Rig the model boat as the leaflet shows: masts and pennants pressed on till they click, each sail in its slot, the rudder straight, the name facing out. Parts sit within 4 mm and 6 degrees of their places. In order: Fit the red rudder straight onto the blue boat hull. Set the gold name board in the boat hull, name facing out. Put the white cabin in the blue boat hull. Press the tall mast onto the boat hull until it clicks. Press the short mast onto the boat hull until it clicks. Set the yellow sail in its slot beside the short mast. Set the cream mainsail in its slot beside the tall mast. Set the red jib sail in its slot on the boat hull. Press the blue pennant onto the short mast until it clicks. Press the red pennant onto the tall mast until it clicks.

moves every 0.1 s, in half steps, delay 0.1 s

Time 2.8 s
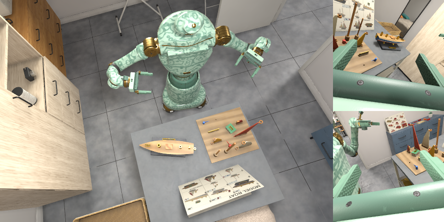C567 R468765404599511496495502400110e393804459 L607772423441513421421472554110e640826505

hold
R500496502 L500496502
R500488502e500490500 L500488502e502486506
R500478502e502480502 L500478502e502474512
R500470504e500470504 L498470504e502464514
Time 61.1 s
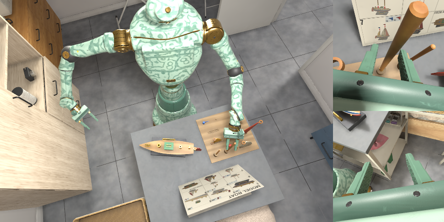C567 R368806353560562448435499424062e357726433 L585816314492564423401500511038e596776428

L500498500500500500462
hold
L500500500
hold
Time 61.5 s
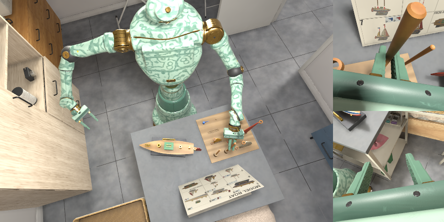C567 R368806353560562448435499424062e357726433 L585816314492564423401500511011e596776428

hold
hold
L500480500
L500458500
L500444500
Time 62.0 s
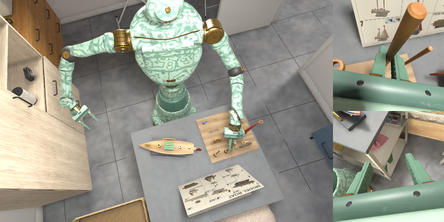C567 R368806353560562448435499424062e357726433 L585813314492564423401500511011e597776428

L494442502500502500500
L472452505500508500500
L448464507500516500500
L420466512500522502500
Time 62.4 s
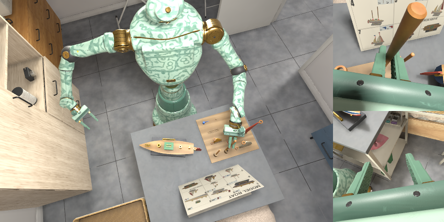C567 R368806353560562448435499424062e357726433 L581802315489564424401500515011e600773427

L402462514500528502500
L394460516500532500500
L392460518500532500500
L392460518500532500500
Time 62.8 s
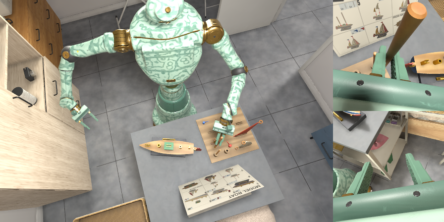C567 R368806353560562448435499424062e357726433 L560794318473564428406500535011e601771424

L392460516500532502500
L390460519502532502500e477496459
L392458518500532500500
L392458518500532500500
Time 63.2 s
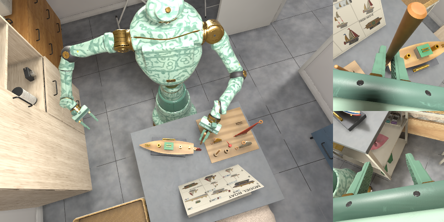C567 R368806353560562448435499424062e357726433 L536785322456564436417499556011e597770416

L394458518500532502500
L394460520500532502500
L394462518500532500500
L390468515500532500500
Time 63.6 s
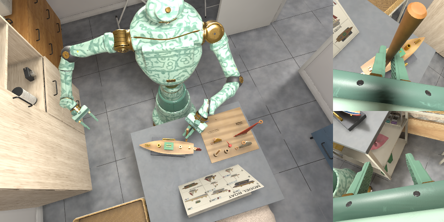C567 R368806353559562448435499424062e357726433 L512776326442563449433499574011e591767405

L390480511500532502500e435490451
L390498501500532502500e427494458
L394516492500530502500e423490462
L404534482500526500500e423492470
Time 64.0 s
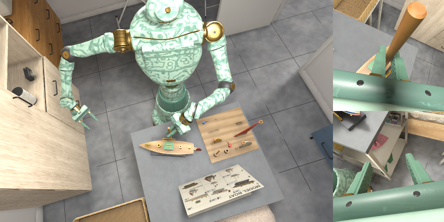C567 R368806353559562448435499424062e357726433 L488774327431563464453498588011e577764394

L417546478498522500500
L440544479498516500500
L462534483500510502500
L482520490
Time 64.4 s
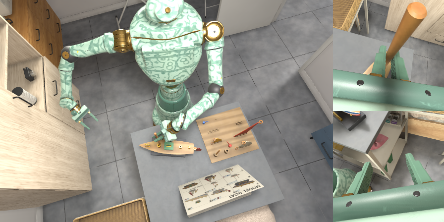C567 R368806353559562448435499424062e357726433 L472782323426563476467499595011e561762388

L496506496500500500500
L502502500
hold
hold
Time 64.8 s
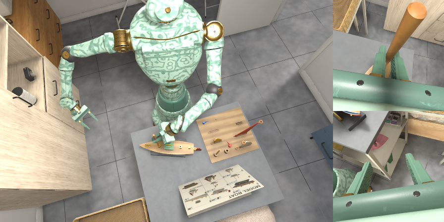C567 R368806353560562448435499424062e357726433 L470784322426563476468498595011e558762388

hold
L500506502498500500500
L498512504498500498500
L498512502
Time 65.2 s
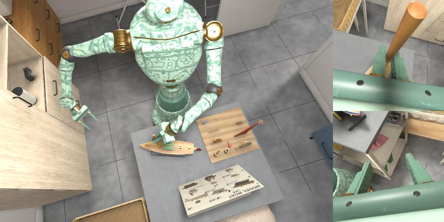C567 R368806353560562448435499424062e357726433 L470785322426563476468499595011e558762388

L500510500
L500510500
L500510500
hold
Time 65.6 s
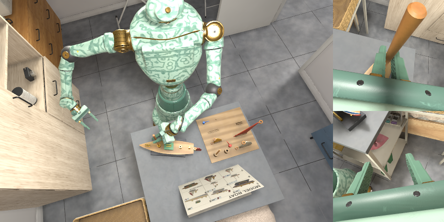C567 R368806353560562448435499424062e357726433 L470788322427563476468499595011e558763389

hold
hold
L502510500
L502522500
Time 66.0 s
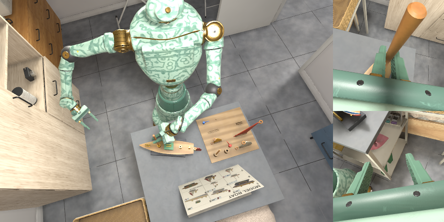C567 R368806353560562448435499424062e357726433 L470788322427563476468499595011e558763389

L500526500
L500526500
L500522500
L500520500
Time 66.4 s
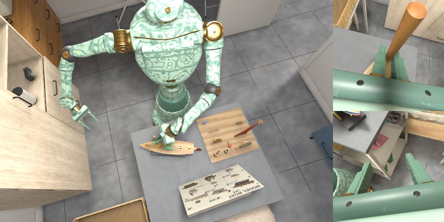C567 R368806353560562448435499424062e357726433 L470794322426563476468499595011e557765390

L500518500
L502520500
L502522500
hold
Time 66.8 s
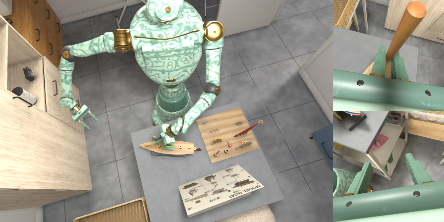C567 R368806354560562448435499424062e357726433 L470795322426562476469500595011e557765391

hold
L500514500
L500508500
L500502500
L500496500
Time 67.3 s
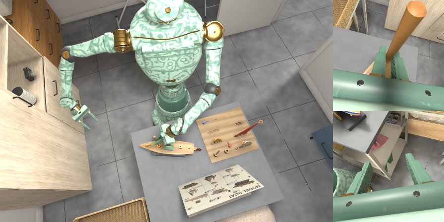C567 R368806353560562448435499424062e357726433 L470795322426563476468500595011e557766391

hold
hold
hold
L500500500
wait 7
L500500500500500500519
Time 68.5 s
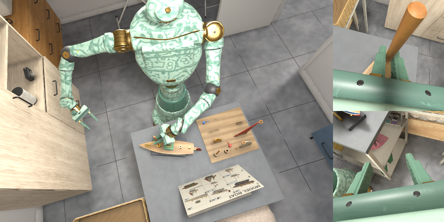C567 R368806353560562448435499424062e357726433 L470795322426563476468499595011e557765391

hold
hold
hold
L504496502
L518482508
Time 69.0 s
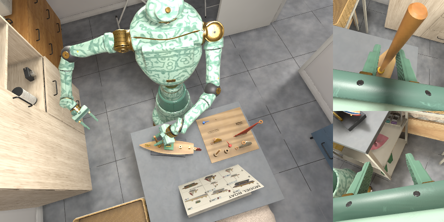C567 R368806353560562448435499424062e357726433 L470795322426563476468499595030e557765391

L536468511
L554466519500498500500
L569474524500494500500
L583498530500488500500
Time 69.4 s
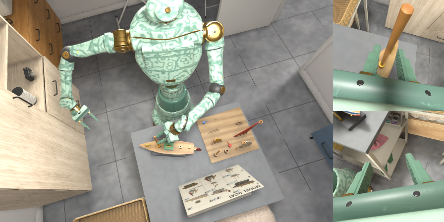C567 R368806353560562448435499424062e357726433 L477790325427563475467500595030e565765392

L593518534500482500500
L601528530500480500500e574530568
L604532518500478500503
L608534504502474500500
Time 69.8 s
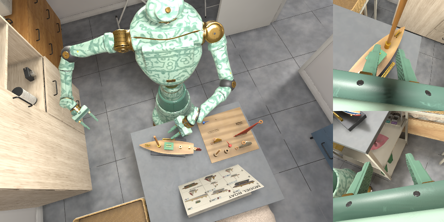C567 R368806353560562448435499424062e357726433 L497792331431563466456500590030e582770403

L610534495502474500500
L608534492500474500500
L608536490500474500503
L610536489500474500500
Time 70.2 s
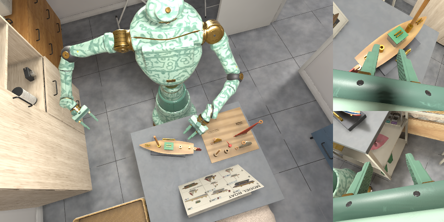C567 R368806353560562448435499424062e357726433 L521799331438564453439500580033e594772416

L610534489500474500500e527502551
L610534489500474500500
L608534490500474500500
L608534490498474500500
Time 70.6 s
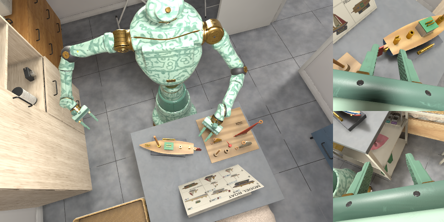C567 R368806353560562448435499424062e357726433 L545807329448563442425499566036e601772427

L604532486498474498500
L581526474500478498500
L555518461500484500500
L525510453500492500500
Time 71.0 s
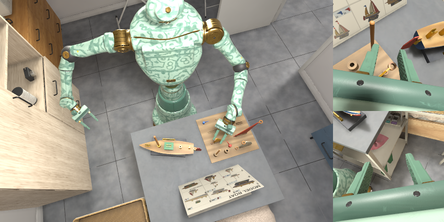C567 R368806354560562448435499424062e357726433 L566814326460563434414500552036e604771432

L505504456500496500500
L497500474
hold
hold
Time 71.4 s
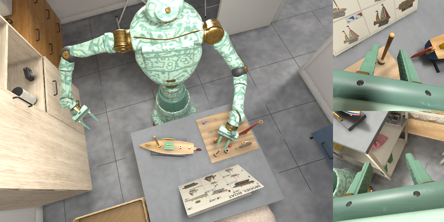C567 R368806353560562448435499424062e357726433 L569815317462563432412499548036e601772425

hold
L496512488
L491524478502500498500
L487526476
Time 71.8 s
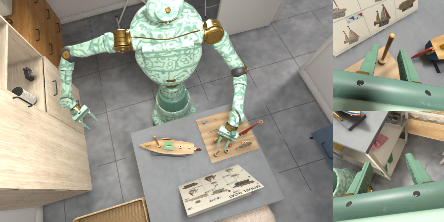C567 R368806353560562448435499424062e357726433 L569816316463563432412500548036e600772424

L487524476
L488524478
L490522480
L494512488
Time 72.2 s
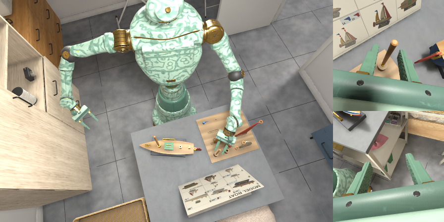C567 R368806353559562448435499424062e357726433 L566822311463564433412500548036e595773418

hold
hold
L500500502500500500464
L500500500
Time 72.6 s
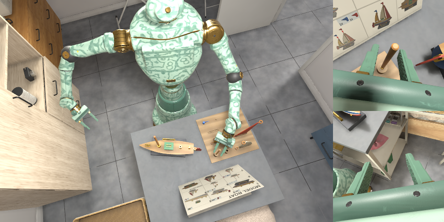C567 R368806353560562448435499424062e357726433 L566823309463564433412500548036e593773416

hold
hold
hold
hold
L500478500
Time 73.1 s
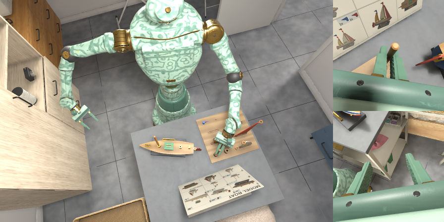C567 R368806353560562448435499424062e357726433 L566823309463564433412500548008e593773416

L500456500
L500446502
L494444502500502500500
L474450499500510502500
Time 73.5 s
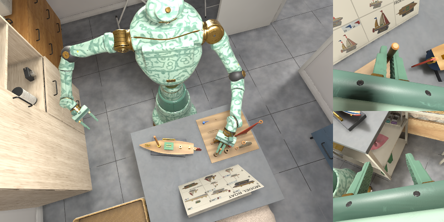C567 R368806353560562448435499424062e357726433 L565814309463564433412500548008e596771417

L452460497500520500500
L428462500500530500500e491490470
L414458500500536502500e485486460
L408454500500540502500e481480452
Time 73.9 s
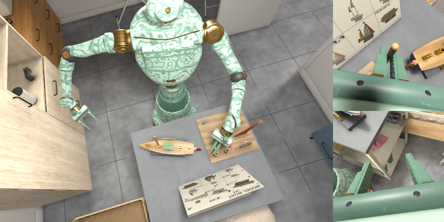C567 R368806353560562448435499424062e357726433 L553805309452564440422500562008e597768413

L408454500500540500500
L408456502500538500500
L408456502502538500500
L406458506502538500500
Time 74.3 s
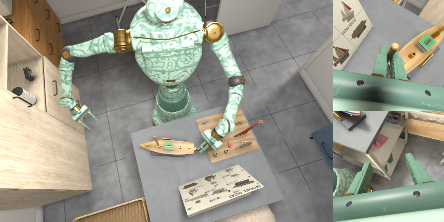C567 R368806353560562448435499424062e357726433 L533795309436564457443499582008e592764403

L404464512500538500500
L409486530500530500500
L417508544500520502500
L439518543500510502500
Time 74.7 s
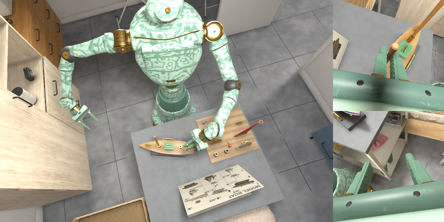C567 R368806353560562448435499424062e357726433 L512790314428564474465499594008e584759393

L463518535e488524514
L482512520e492518512
hold
hold
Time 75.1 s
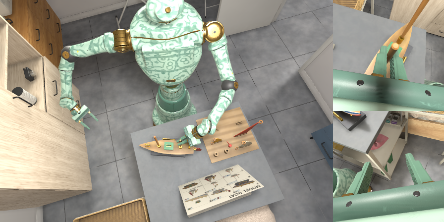C567 R368806353560562448435499424062e357726433 L505793320427564476468499595008e581763395

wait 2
L500506502500502500500
L500514502
L500514502
L500512500
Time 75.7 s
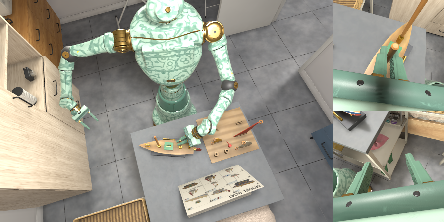C567 R368806353560562448435499424062e357726433 L505795320426564477469499595008e581764395

L500510500
L500510500
L500506500
hold
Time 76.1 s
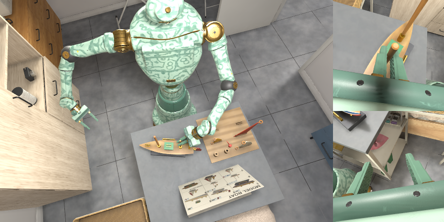C567 R368806353560562448435499424062e357726433 L505797320426564477469499595008e580764396

hold
L500508502
L502518500
L500524500
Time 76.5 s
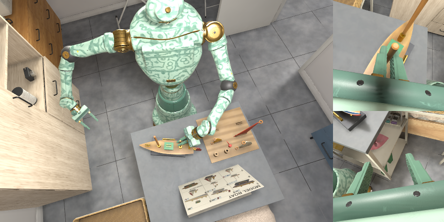C567 R368806353560562448435499424062e357726433 L505798320426564477469499595008e580765396

L500522500500500498500
L500518500
L502514500
L502518500
